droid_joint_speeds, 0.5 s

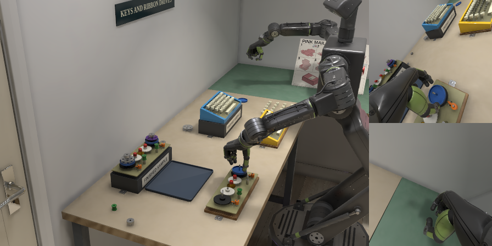R joints 106 75 -107 97 67 -60 47, 522 -457 1000, 0 0 -100, 94 -33 1, 9, tips 17 30 106, 18 65 108, 6 43 74, -10 40 66, -22 39 59. L joints 68 102 -93 79 140 -56 -80, 305 591 894, -2 -3 -100, -82 58 0, 50, tips 15 -14 124, 24 -79 125, 6 -79 125, -10 -41 66, -22 -39 59. Torso joints 424. Base. Camera -46 1935 1687, 36 -84 -41, -92 -39 0

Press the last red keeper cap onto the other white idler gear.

[0.00, 0.00, 0.00, 0.00, 0.00, 0.00, 0.00, 0.90, 0.000, 0.000, 0.000, 0.000, 0.000, 0.000, 0.000, 0.000, 0.000, 0.000, 0.000, 0.000, 0.000, 0.000, 0.000, 0.01, 0.05, 0.13, 0.04, -0.09, -0.10, 0.11, 0.49, 0.000, 0.000, 0.000, 0.000, 0.000, 0.000, 0.000, 0.000, 0.000, 0.000, 0.002, 0.001, 0.000, 0.000, 0.000, 0.000, 0.000, 0.000, 0.000]
